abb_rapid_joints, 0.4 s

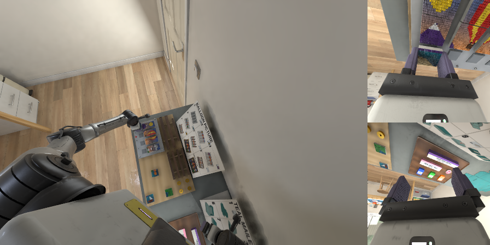R joints -48 -5 0 142 0 -106 1, 74 -210 1077, -20 7 -98, -7 -100 -6, 94. L joints -4 46 -29 72 49 -52 -33, 293 489 870, 0 0 -100, -63 -77 0, 44. Torso joints 671. Base. Camera 206 31 1795, 30 20 -93, 56 -83 0
T_ROB_R: MoveAbsJ [-48.0,-4.6,-0.1,141.8,0.3,-105.7,0.6], vmax, fine, tool0;
T_ROB_R: g_MoveTo 94.0;
T_ROB_L: MoveAbsJ [-4.4,46.2,-29.0,71.8,48.5,-52.4,-32.6], vmax, fine, tool0;
T_ROB_L: g_MoveTo 44.4;
Set_torso [671.4];
Set_base [0.0,0.0,0.0];

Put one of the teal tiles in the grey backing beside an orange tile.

T_ROB_L: MoveAbsJ [-4.2,45.9,-29.1,71.3,48.5,-52.2,-32.7], vmax, fine, tool0;
T_ROB_L: g_MoveTo 34.7;
